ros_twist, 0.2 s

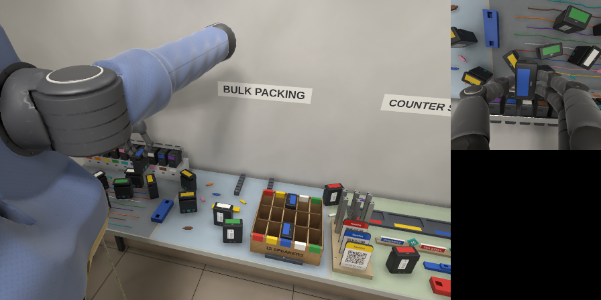R 745 -52 234, 0 1 -100, 20 98 1, 37, tips 0 -31 176, 15 29 178, -15 29 178. Base. Camera -378 -494 923, 86 4 -51, 4 -100 -1

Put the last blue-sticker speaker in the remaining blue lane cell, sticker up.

twist: {linear: {x: -0.101, y: -0.265, z: -0.004}, angular: {x: 0.00, y: 0.00, z: 0.00}}
gripper: {position: 0.022}
thumb: {thumb_x: 0.000, thumb_y: 0.000, thumb_z: 0.000}
index: {index_x: 0.000, index_y: 0.000, index_z: 0.000}
middle: {middle_x: 0.000, middle_y: 0.000, middle_z: 0.000}
cmd_vel: {linear: {x: 0.000, y: 0.000}, angular: {z: 0.00}}
